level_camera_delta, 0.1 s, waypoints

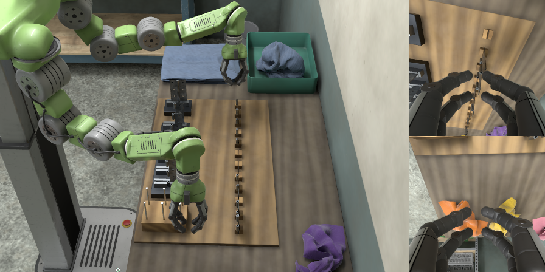R -61 1151 890, -1 97 -26, 100 0 -4, 13, tips 18 -15 146, 18 14 147, -18 15 147, -18 -14 147. L 95 1184 1597, 1 96 -26, 100 1 10, 14, tips 19 15 146, 18 -15 146, -18 -14 146, -18 15 146. Base. Camera 1369, -1 68 74, 100 2 0

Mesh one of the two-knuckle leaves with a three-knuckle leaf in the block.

R499500500500500500499t500501500i500500500m500499499r500501499 L518502508501515498499t500500500i500499500m500500499r500500500 B500500500
